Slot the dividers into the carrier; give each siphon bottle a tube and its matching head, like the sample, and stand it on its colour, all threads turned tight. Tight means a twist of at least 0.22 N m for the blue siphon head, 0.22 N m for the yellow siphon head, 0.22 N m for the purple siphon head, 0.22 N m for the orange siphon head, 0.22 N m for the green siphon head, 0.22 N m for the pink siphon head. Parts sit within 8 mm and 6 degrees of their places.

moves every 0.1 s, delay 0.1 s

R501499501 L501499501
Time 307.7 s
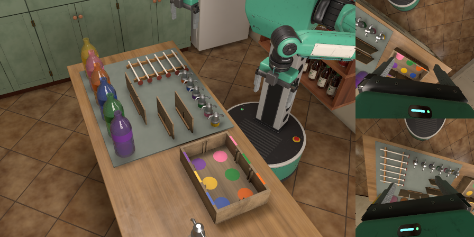C545 R507681576500600500573500432110e480641664 L577687463500600499574500432110e669646476

R501496501 L501496501
R501489501e500491498 L501489501e497491500
R501482501e500483498 L501481501e497483500
R501478501e500479498 L501477501e497479500
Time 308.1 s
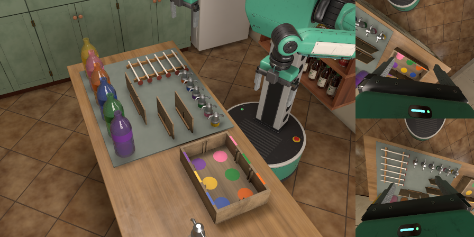C545 R507678576500600500573500432110e480639664 L577684463500600500574500432110e669645476

R501480501e499482498 L501480501e497482499
R501486501e499486498 L500486501e497486499
hold
hold
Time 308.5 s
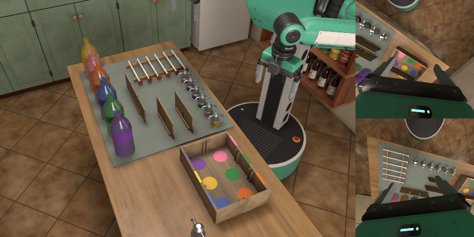C545 R508671576500600500573500432110e480631664 L577677463500600500574500432110e669637476

hold
hold
hold
B502501498
L501499501 B508507488
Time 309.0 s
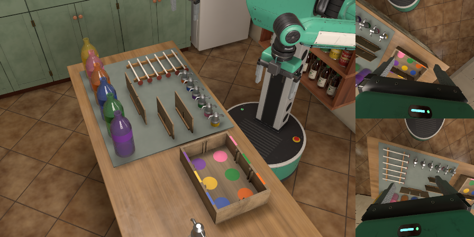C545 R507672576500600500573500432110e480631664 L577677463500600500574500432110e669636476

B519516472
B530525455
B539532444
B545536436
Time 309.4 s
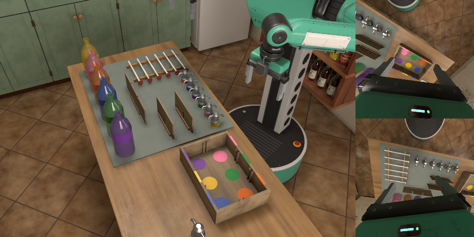C545 R505671577500600499569499428110e482631666 L568676461499600499570500428110e656636464

B548538432
B547537432
B543534437
B536529447
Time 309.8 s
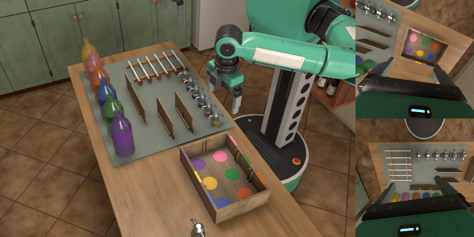C545 R493672576500600500552500415110e490631670 L530677449500600500553500415110e621636437

B527522460
B516513476
hold
hold
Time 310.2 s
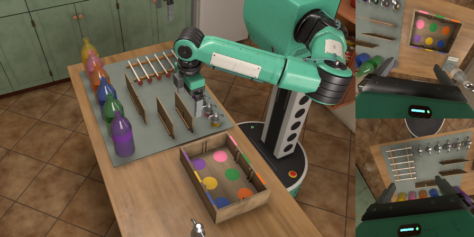C545 R486672578500600500542500409110e495631672 L508677448500600500542500409110e597636425

hold
hold
hold
hold
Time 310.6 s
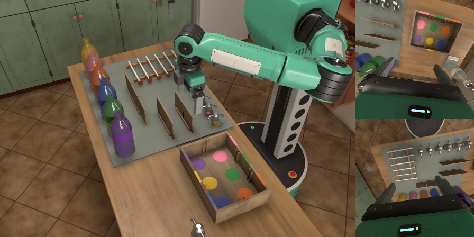C545 R487671580500600500541500409110e495631672 L508676450499600499541500409110e597636425

hold
hold
hold
R501499501
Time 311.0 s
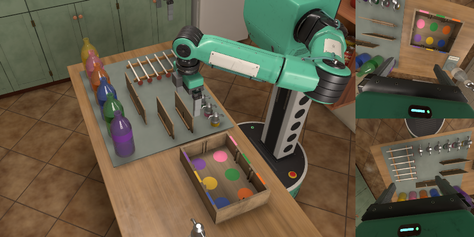C545 R486672579500600500541500409110e495631672 L507677449500600500542500409110e597636425

R501500500500500500460 L500500501500500500460
R502504501500503500460 L497503506500497500460
R505509502500507500460 L493507513500492500460
R508519503500513500460 L485515526500485500460
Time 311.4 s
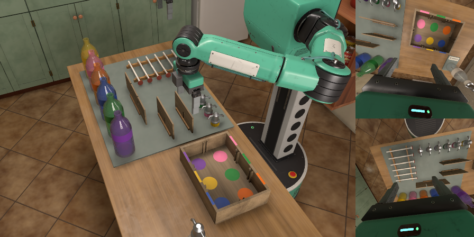C545 R487672579500600500540500408083e495631672 L507677450500600500543500410082e596636425

R511528504500519500468 L477522537500478500470
R512534505500523500500 L471527544500475500500
R513536506500525500500e500509506 L470528546500473500500e460503522
R514536506500525500500e500509505 L471528546500473500500
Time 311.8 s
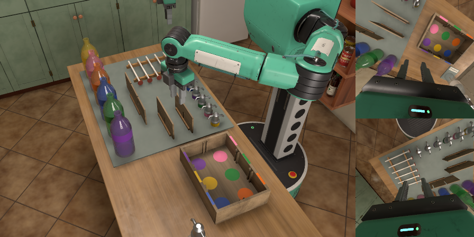C545 R491683581500600500515500401037e495635674 L497686464500600500567500426034e584638430

R515536505500525500500e499510504 L471527547500473501500
R515537505500525500500e498512502 L471528546500473501500
R514536504500525501500e497512501 L471527545500473501500
R514536504500525501500e497512501 L471528545500473500500
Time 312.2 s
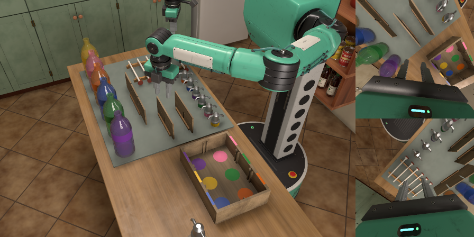C545 R496699583500600500478500402037e495639676 L484698483500600500591500458034e568640441

R514536504500525500500 L471528546500472500500
R514537505500526500500 L471528546500472501500
R514536505500526500500 L471527545500473501500
R514536504500525500500 L471527545500474501500
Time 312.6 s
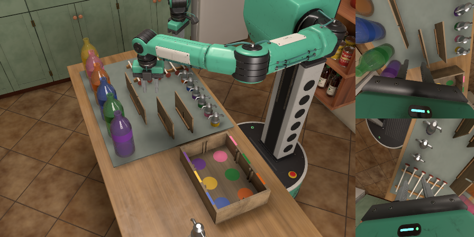C545 R502716585500600500444500417037e494645676 L471711503501600500600499497034e552645457

R514536504500525500500e495515496 L471527546500474501500
R514535504500524501500e495514496 L471525545500479501500
R514533504500523501500e496517496 L472523543500486501500
R512527503500519500500e497517498 L478518535500492501500
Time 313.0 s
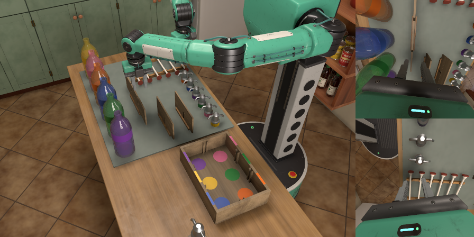C545 R507731587500600500418500443037e492651675 L458723523501600500594499533034e539653478

R507517502499513500500e499510499 L485510524
R505507500 L493503511
R503501499500502501500
R502499499 L502499499
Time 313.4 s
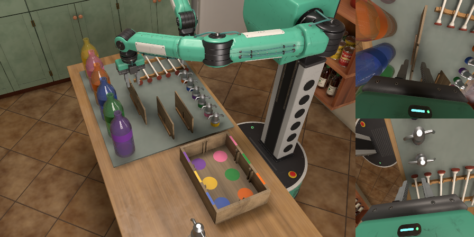C545 R510740588500600500408500461037e491656675 L451729535500600500592500540034e534659494

hold
hold
hold
hold
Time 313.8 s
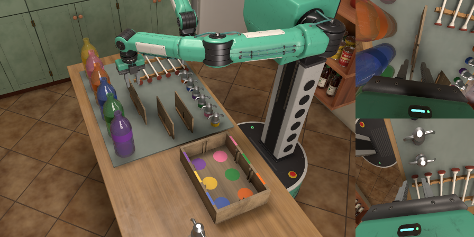C545 R510740588500600500408500461037e491656674 L451729534500600500592500539034e534659494

R502498499 L503498499
hold
L502498499
hold
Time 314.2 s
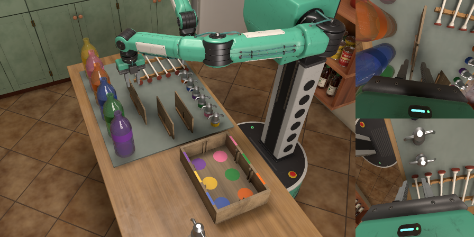C545 R510740588500600500408500461037e491656674 L451729534500600500592500539034e534659493

hold
L502504499
L503510499
L503518499
L503523499
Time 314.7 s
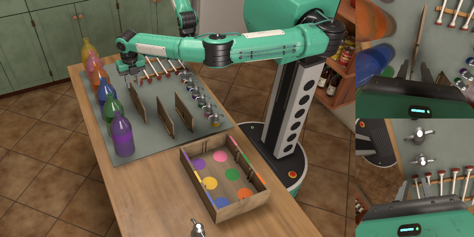C545 R510740588500600500408500461037e491656674 L451730534500600500592500539034e534660493

L502525500
L502523500
L502517499
L502511499
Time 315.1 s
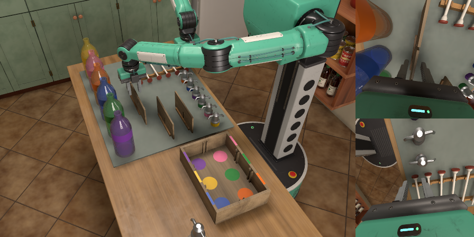C545 R510740588500600500408500461037e491656674 L451741534500600500592500539034e534666494

hold
L502500500
hold
hold
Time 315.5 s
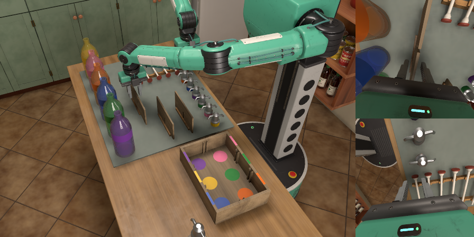C545 R510740588500600500408500461037e491656674 L451744534500600500592500539034e534668495

L502499499500500500466
hold
hold
hold
L502497500
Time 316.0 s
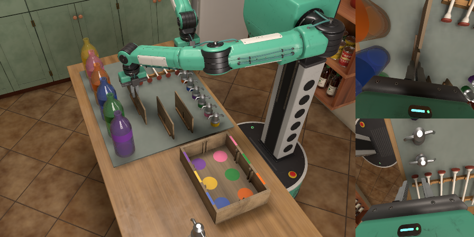C545 R510740588500600500408500461037e491656674 L451744534500600500592500539005e534668495

L502490500
L501481500
L501467499
L502455499
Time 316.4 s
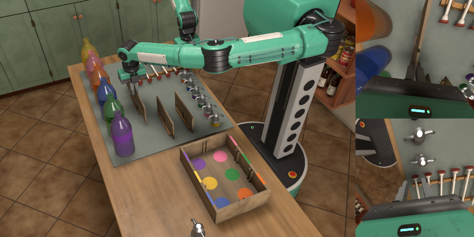C545 R510740588500600500408500461037e491656674 L451739534500600500592500539005e534666494

L504448496
L509450492
L522465477
L534480461e521478447
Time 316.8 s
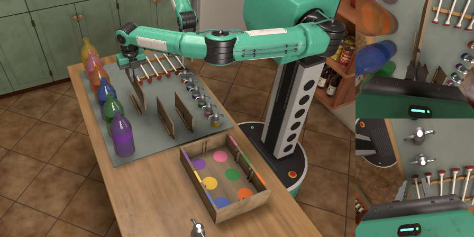C545 R510740588500600500408500461037e491656674 L453719532500600500592501539005e535655489

L542491451
L544496450
L544500450
L544500451
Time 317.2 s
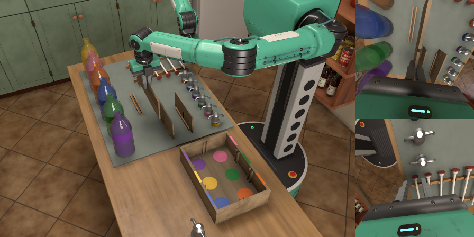C545 R510740588500600500408500461037e491656674 L470715512499600500592501539005e547647465

L544500450
L544499450
L545499449
L544500450e546497463
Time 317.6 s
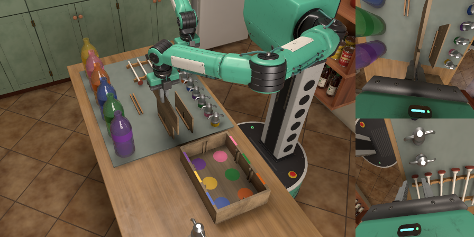C545 R510740588500600500408500461037e491656675 L488715491499600500592501539005e564645444

L544500450
L544499451
L543499451
L543499451
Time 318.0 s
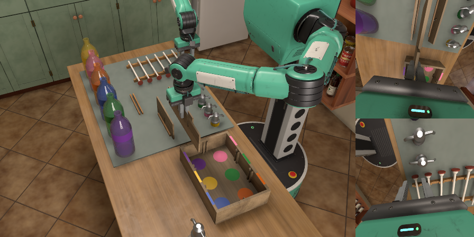C545 R510740588500600500408500461037e491656675 L506715470499600500592501539005e585644428

L543499452e551504480
L542500453e550504484
L537502458e544507488
L532504464e539508491
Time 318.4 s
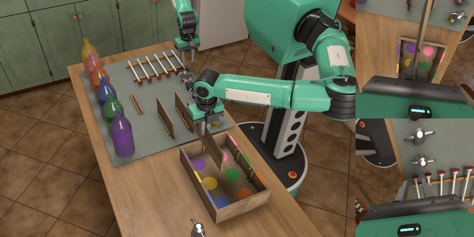C545 R510740588500600500408500461037e491656675 L523716449499600500592501539005e608646419

L528506469e532507494
L526507472e528507496
L522509477
L517510482
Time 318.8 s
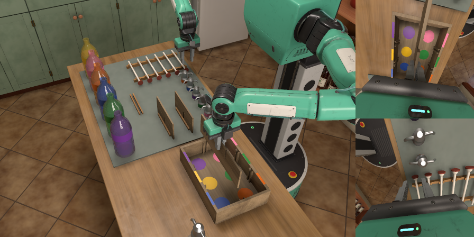C545 R510740588500600500408500461037e491656675 L535719436499600500592501539005e624649416

L510509490
L504506497
hold
L500500501
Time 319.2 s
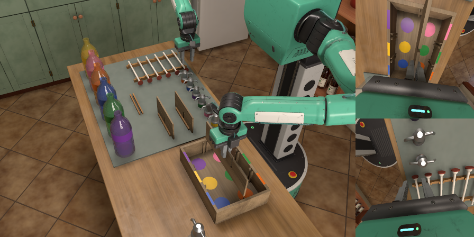C545 R510740588500600500408500461037e491656675 L538722432500600500592500539005e629652415

hold
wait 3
L500498502
hold
hold
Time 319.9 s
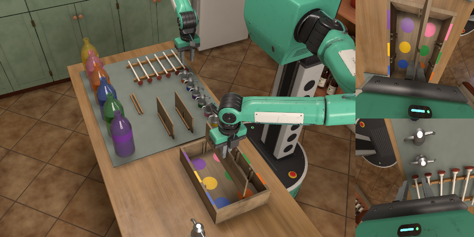C545 R510740588500600500408500461037e491656675 L538723432500600500592500539005e629652415

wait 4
L500501501
L500503501
L501506501
L501509501
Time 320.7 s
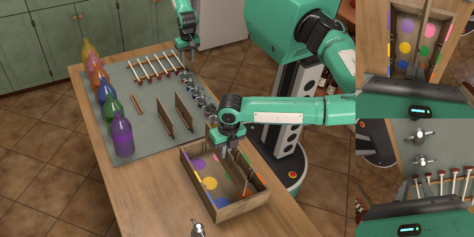C545 R510740588500600500408500461037e491656675 L538723432500600500592500539005e629652415

L501511500
L501511500
L501508501500500501500
L501505501
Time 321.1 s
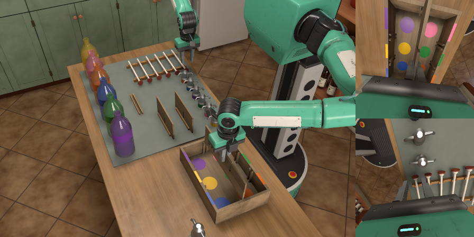C545 R510740588500600500408500461037e491656675 L538728432500600500592500539005e628654415

L501501501
hold
hold
L501503501
L501509501
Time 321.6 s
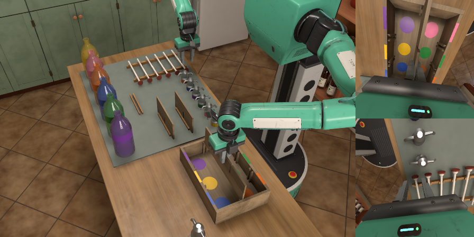C545 R510740588500600500408500461037e491656675 L538730432499600500592501539005e628654415

L501517501
L501523501e492505500
L501525501e492505500
L501522501e492505500
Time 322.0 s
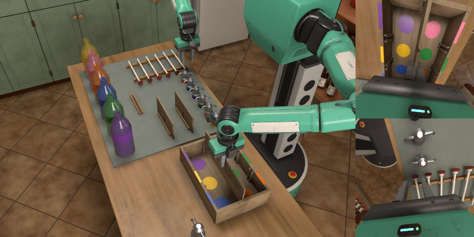C545 R510740588500600500408500461037e491656675 L538735432499600500592501539005e627656415

L501515501
L501507501
hold
hold
